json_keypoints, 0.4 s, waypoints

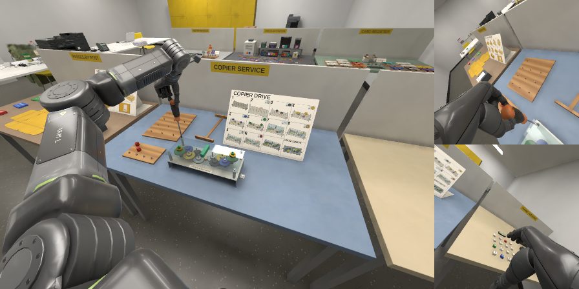R 405 -411 223, 42 2 -91, 91 5 42, 96, tips 15 -12 123, 21 106 124, 4 106 125, -13 107 122, -28 104 102. L 481 601 290, 1 -1 -100, -10 -100 1, 12, tips 15 -26 124, 16 -61 125, 7 -45 62, -11 -43 56, -22 -42 51. Base. Head 37 38. Camera 80 52 591, 60 47 -64, 60 -80 -3
{"right": {"points": [354.7, -413.8, 331.6, 352.7, -414.0, 198.4, 457.8, -408.8, 247.3], "thumb": [15.0, -12.1, 123.1], "index": [21.1, 105.7, 124.2], "middle": [4.0, 106.3, 125.3], "ring": [-12.5, 106.7, 121.6], "little": [-28.2, 104.4, 102.2]}, "left": {"points": [480.0, 601.4, 410.0, 479.6, 584.7, 290.1, 482.7, 616.4, 289.9], "thumb": [15.1, -26.1, 124.1], "index": [15.6, -61.0, 124.9], "middle": [6.8, -44.9, 62.3], "ring": [-10.6, -43.0, 55.7], "little": [-22.4, -42.2, 50.8]}, "base": [0.0, 0.0, 0.000], "head": [0.645, 0.662]}

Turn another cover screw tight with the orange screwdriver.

{"right": {"points": [356.8, -414.7, 330.4, 354.5, -414.8, 197.2, 459.7, -409.6, 245.9], "thumb": [14.9, -12.0, 123.1], "ring": [-12.6, 106.7, 121.6]}, "left": {"points": [483.2, 600.2, 406.9, 482.9, 589.4, 287.0, 482.4, 609.3, 286.9], "thumb": [16.2, -35.9, 122.3], "index": [17.1, -51.4, 121.9], "middle": [6.8, -45.0, 62.3], "ring": [-10.8, -43.1, 55.4], "little": [-22.0, -42.2, 50.9]}, "base": [0.1, -0.1, 0.000]}
